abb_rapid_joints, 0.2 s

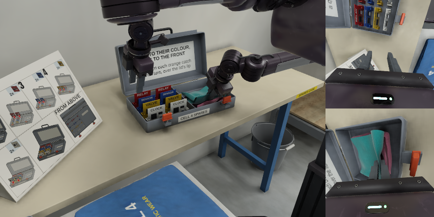R joints 19 12 -77 93 37 -79 134, 414 47 55, 48 -3 -88, -88 6 -48, 6. L joints 37 92 -51 123 -63 -14 28, 396 381 203, 26 0 -97, -97 0 -26, 41. Torso joints 883. Base. Camera -371 738 638, 73 -43 -53, -51 -86 0
T_ROB_R: MoveAbsJ [19.3,11.8,-76.7,92.7,36.9,-78.5,134.1], vmax, fine, tool0;
T_ROB_R: g_MoveTo 5.8;
T_ROB_L: MoveAbsJ [36.5,91.8,-51.5,122.8,-63.2,-14.4,28.2], vmax, fine, tool0;
T_ROB_L: g_MoveTo 40.6;
Set_torso [883.4];
Set_base [0.0,0.0,0.0];

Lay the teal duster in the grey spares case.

T_ROB_R: g_MoveTo 21.8;
Set_base [0.0,-0.2,0.0];
